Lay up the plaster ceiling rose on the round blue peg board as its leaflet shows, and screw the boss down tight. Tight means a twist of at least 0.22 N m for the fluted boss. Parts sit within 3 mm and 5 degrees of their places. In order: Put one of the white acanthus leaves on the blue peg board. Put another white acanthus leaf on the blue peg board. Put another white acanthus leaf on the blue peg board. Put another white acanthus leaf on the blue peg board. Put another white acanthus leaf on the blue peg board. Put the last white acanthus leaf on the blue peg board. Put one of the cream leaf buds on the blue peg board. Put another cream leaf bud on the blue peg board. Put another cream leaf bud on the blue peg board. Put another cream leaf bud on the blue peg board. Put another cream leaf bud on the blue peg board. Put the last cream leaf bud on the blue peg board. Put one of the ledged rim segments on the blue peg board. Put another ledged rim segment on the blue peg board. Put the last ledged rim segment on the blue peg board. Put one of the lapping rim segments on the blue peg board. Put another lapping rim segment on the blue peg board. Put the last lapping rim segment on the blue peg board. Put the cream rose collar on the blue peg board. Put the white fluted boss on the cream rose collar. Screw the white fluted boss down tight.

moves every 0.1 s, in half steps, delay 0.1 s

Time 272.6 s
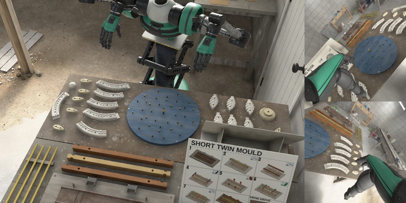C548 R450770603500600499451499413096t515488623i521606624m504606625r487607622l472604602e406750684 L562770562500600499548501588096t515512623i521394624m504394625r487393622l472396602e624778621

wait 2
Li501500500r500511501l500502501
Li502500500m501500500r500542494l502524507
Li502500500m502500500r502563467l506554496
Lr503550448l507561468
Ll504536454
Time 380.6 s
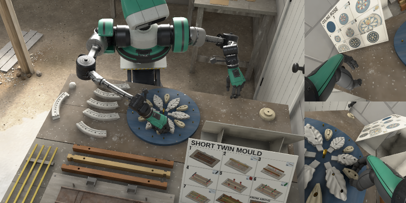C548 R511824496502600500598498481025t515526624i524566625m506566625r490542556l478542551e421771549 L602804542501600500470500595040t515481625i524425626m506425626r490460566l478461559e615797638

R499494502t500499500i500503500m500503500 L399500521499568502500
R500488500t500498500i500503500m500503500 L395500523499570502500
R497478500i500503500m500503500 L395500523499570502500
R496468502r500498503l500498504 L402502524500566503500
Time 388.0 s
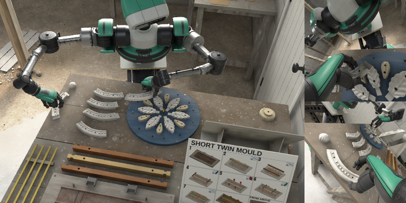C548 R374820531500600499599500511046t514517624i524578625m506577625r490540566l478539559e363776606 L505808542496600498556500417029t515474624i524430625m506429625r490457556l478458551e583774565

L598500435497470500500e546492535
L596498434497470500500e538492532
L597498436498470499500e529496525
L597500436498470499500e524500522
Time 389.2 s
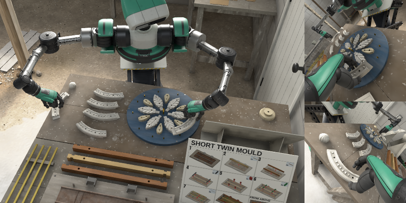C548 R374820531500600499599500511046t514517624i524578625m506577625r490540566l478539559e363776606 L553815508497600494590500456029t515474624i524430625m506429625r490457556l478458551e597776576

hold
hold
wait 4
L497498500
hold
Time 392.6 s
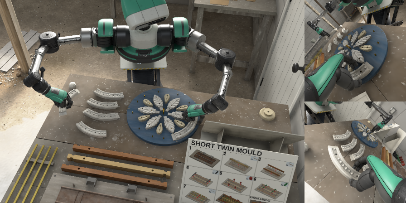C548 R391815526499600500600501496029t515525624i524569625m506569625r490541558l478541553e363776605 L554820508498600496591500458043t514481624i524423626m506423626r490458559l478460554e597778575

R621498488501532498500 L524442517503446500500r500500504l500500503
R621498493501532498500r500501499l500501499 L528456520502438501500t500501500r500500502
R622500498501532498500e504492481 L532472520502434501500r500500502
R622500501501532498500e507488476 L532480520500434500500r500500502l501500501
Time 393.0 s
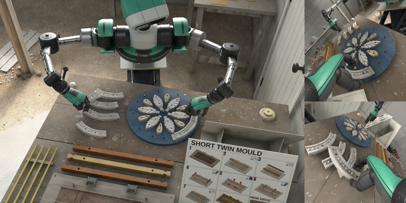C548 R415815523499600502597501475029t515525624i524569625m506569625r490542557l478541552e363776603 L558809511499600497599500490046t515484624i523423626m506422626r490459564l478461558e604774584

R620498507501532498500 L537486521502434501500l501500501
R621500513501532498500 L538490522502432501500r500501501
R622500518500534497500 L541492522502432501500l500500501
R620500521500534497500 L541492522502434501500
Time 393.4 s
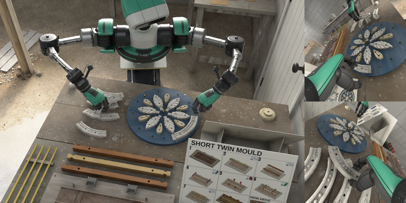C548 R442814524500600503588501452029t515525624i524569625m506569625r490542556l478542551e366773594 L566805515501600498591500542046t515484624i523423626m506422626r490460566l479461559e614774603

R617500529501534498500e527480445 L543492523502434501500
R616500533501536498500e535476437 L543494526502434501500
R613500541501538498500e543470432 L546498528502432501500
R611498547500538497500 L547498531502432501500
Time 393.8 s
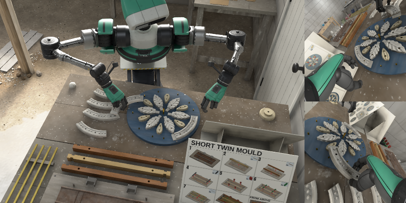C548 R463815528502600503576501435029t515525624i524569625m506569625r490542556l478542551e371770585 L574804519501600499567500574046t515484624i523423626m506422626r490460566l478461560e617774613

R608498552500538497500 L547498534502434501500
R604498557500540497500 L546498535502434501500
R600500564501542498500e604462417 L543498533500440500500
R598500570501544498500e623458420 L538498529500446500500
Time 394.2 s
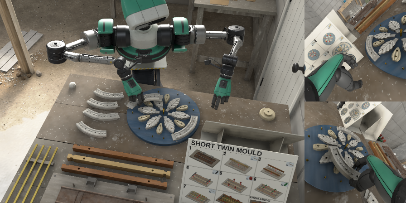C548 R485815538504600503556500417029t515525624i524569625m506569625r490542556l478542551e384764569 L584804526500600500526500596046t515484624i523423626m506422626r490460566l478461560e618775626

R592500575500546497500e640460430 L530498524502460501500
R585498580500546497500e656462446 L520498517502474501500
R574500582500546497500 L507502510501486498500
R563500577500542497500 L502498504
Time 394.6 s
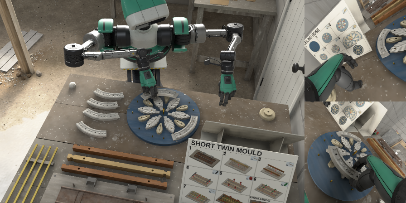C548 R504815553506600501528499404029t515525624i524569625m506569625r490542556l478542551e411756555 L590804530499600500497500600046t515484624i523423626m506422626r490460566l478461560e618776632

R541506556500530497500
R522510531501516498500
R508508513501508498500
R502504504
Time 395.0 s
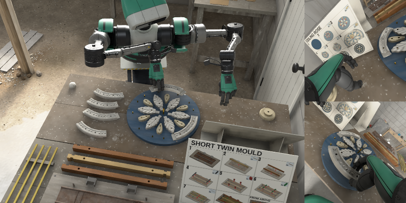C548 R515816564508600500506499400029t515525624i524569625m506569625r490542556l478542551e434754552 L590804531500600500494500600046t515484624i523423626m506422626r490460566l478461560e618776633

hold
hold
hold
R502512501499498504500
R503524502500496507500
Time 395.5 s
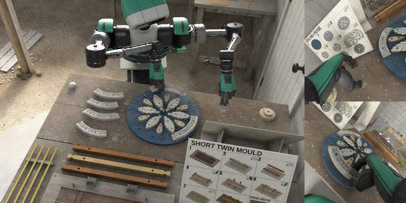C548 R515817565508600500506499400029t515525624i524569625m506569625r490542556l478542551e435754551 L590804531500600500494500600046t515484624i523423626m506422626r490460566l478461560e618776633

R504526501500496507500
R503520500
R500518500
R499516502e503500500
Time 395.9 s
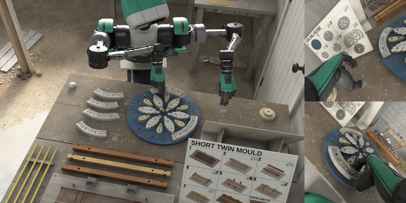C548 R515821565504600500508499400029t515525624i524569625m506569625r490542556l478542551e437756551 L590804531500600500494500600046t515484624i523423626m506422626r490460566l478461560e618776633

R498510503
hold
hold
R502500501t501525492i499487497m500488496r500501499
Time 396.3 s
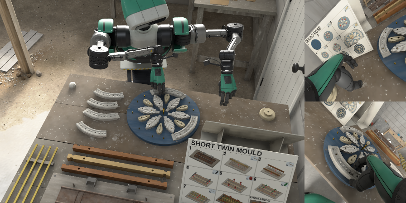C548 R515824565504600500508499400029t515525624i524569625m506569625r490542556l478542551e438756551 L590804531500600500494500600046t515484624i523423626m506422626r490460566l478461560e618776633

R502502501t500509498i500496499m500496499r500501500
Rt500499500i500501500m500501500r500499500
R499498502t500499500i500501500r500499500
R499494502t500498500i500501500m500501500
R500488500t500498500i500502500m500502500
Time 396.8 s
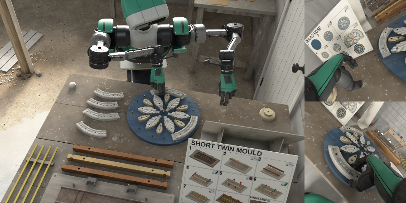C548 R515824565504600500508499400033t515523624i524572625m506571625r490542556l478542551e438756551 L590804531500600500494500600046t515484624i523423626m506422626r490460566l478461560e618776633

R500476500t500494500i500504500m500504500r500500502l500499501
R495462497t500496500r500500503
R473450479500506500500t500495500i500505500m500504500r500499503l501498503
R447444460500510500500i500502500r500499506l500499502
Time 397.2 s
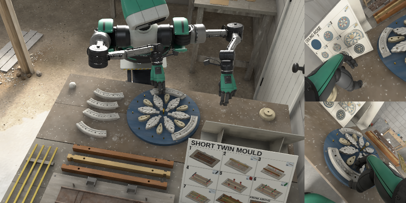C548 R515820565504600500508499400041t515519624i524575625m506575625r490542558l478541552e437755551 L590804531500600500494500600046t515484624i523423626m506422626r490460566l478461560e618776633

R423450446500514500500l501499505
R410462441502514501500r500499504e387492520 L494500501
R404472439500514503500l501499504 L474500499
R400478441499516502500r500500502 L448500497
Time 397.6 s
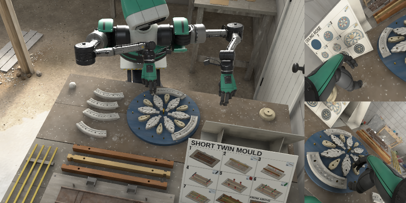C548 R499809554504600500498500400046t515516624i524577625m506577625r491540564l479540557e413752556 L590804531500600500494500600046t515484624i523423626m506422626r490460566l478461560e618776632

R397484444499516502500l500500502 L417502492500502500500
R395486447502516501500l500500501 L395502492
R394488452500514503500e401518560 L384502491
R394488456500514503500e405520568 L381502491e494490415
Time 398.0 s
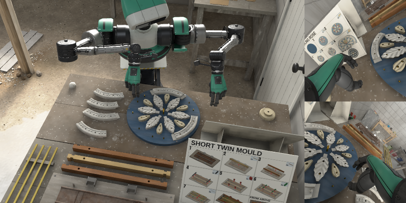C548 R480806544504600499489500401046t515516624i524577625m506577625r491540566l479539559e396756563 L575804530500600499495501600046t515484624i523423626m506422626r490460566l478461560e618775625

R391488460499514502500e413526573 L381502491502502501500e486482406
R390488461499516502500e418530577 L381498491
R388494467499516502500e429534579 L380504493
R389494470502514501500e440534580 L379502490
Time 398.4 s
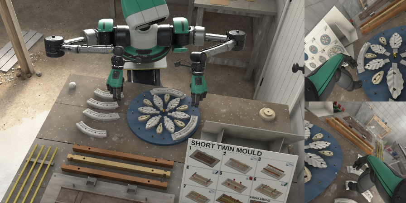C548 R458804535503600499479500402046t515516624i524577625m506577625r491540566l479539559e378761578 L551805528499600500496500600046t515484624i523423626m506422626r490460566l478461560e615772607

R386494473502514501500e445536584 L379502490500502500500
R386494478500514503500 L381502491
R383494481499516502500 L381502491
R384494484499514502500 L381502491
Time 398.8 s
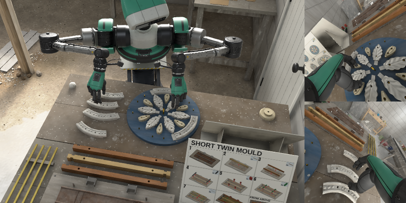C548 R435803530502600500469500405046t515516624i524577625m506577625r491540566l479539559e367768595 L527805527500600500497500600046t515484624i523423626m506422626r490460566l478461560e605767586

R384496491499514502500 L379504490
R384496494499514502500 L381504491498502499500
R384496498499516502500 L381504491e397486431
R382496500502516501500 L381504491e394488442
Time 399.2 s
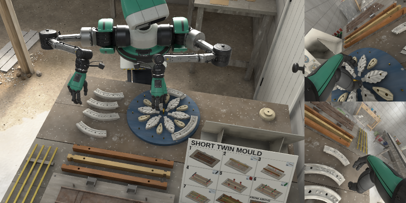C548 R411802528501600499460500408046t515516624i524577625m506577625r491540566l479539559e362775611 L503806525500600501497499600046t515484624i523423626m506422626r490460566l478461560e586766568

R382498507502514501500 L381506491e390492451
R384496511499514502500e501528557 L381508491499502502500e387496462
R384496515499514502500e502528553 L381510491e388498472
R387498518500514503500e505524545 L381512491e386500480
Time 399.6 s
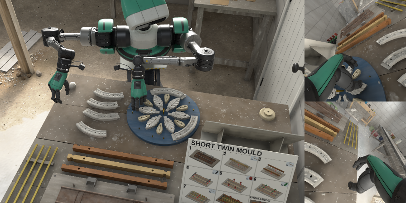C548 R387802530501600500450500413046t515516624i524577625m506577625r491540566l479539559e361780624 L478807524500600501498499600046t515484624i523423626m506422626r490460566l478461560e563763558

R394500521502514501500 L382516490e388506489
R409500521500514500500 L385522489499502502500e389510497
R431498517499510502500 L398532491
R456498513500506503500 L416538494
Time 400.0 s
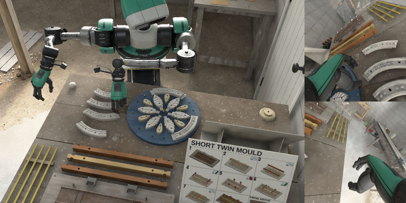C548 R365802534501600500442501418046t515516624i524577625m506577625r491540566l479539559e362784632 L454811522500600501499499600046t515484624i523423626m506422626r490460566l478461560e540764555

R481498506 L449538496
L479532495
R500498500 L498520496
L501510498
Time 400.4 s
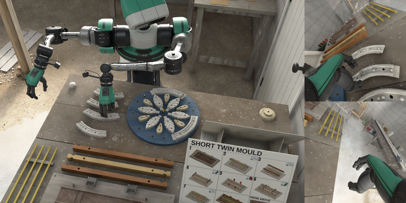C548 R359802536500600500440500420046t515516624i524577625m506577625r491540566l479539559e363785634 L442818522500600501499499600046t515484624i523423626m506422626r490460566l478461560e528768557

hold
L502500501
hold
hold
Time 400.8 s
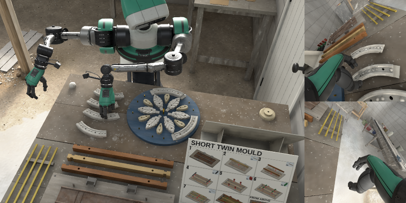C548 R359801536500600500440500420046t515516624i524577625m506577625r491540566l479539559e363785634 L442819522499600501499499600046t515484624i523423626m506422626r490460566l478461560e528769556

hold
hold
L500510500498502499500
L501520498
L501530498
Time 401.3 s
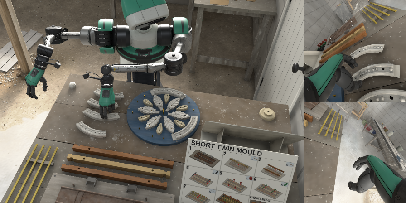C548 R359801536500600500440500420046t515516624i524577625m506577625r491540566l479539559e363785634 L442821521499600500500500600046t515484624i523423626m506422626r490460566l478461560e528769556

L500532500t500497500i500503500m500503500e502532497
L500528500t500495500i500505500m500505500e504534498
L499522502t500495500i500505500m500505500
L500508500t500495500i500505500m500505500
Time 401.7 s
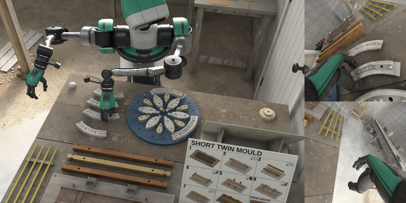C548 R359801536500600500440500420046t515516624i524577625m506577625r491540566l479539559e363785634 L442827521499600500500500600040t515481625i523426626m506425626r490460566l478461560e528775556

Lt500496500i500505500m500505500
Lt500496500i500505500m500506500
Lt499500500i501500500m500506500
Lt500493499i500504499m500503499
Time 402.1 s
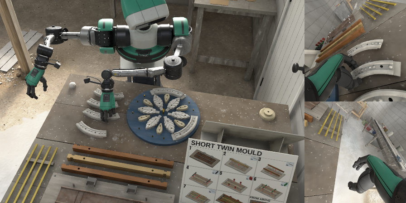C548 R359801536500600500440500420046t515516624i524577625m506577625r491540566l479539559e363785634 L442827521499600500500500600032t515478625i524430626m506431626r490460566l478461560e528775556

Lt501479494i499510497m499508496r500499498l501500498
Lt503467489i498516496m499513494r500500497
L502490501t503466487i498517495m499515493l501500497
L503470500t504466488i498518495m500517494r500500497
L513450495499510502500r500500497l501500498
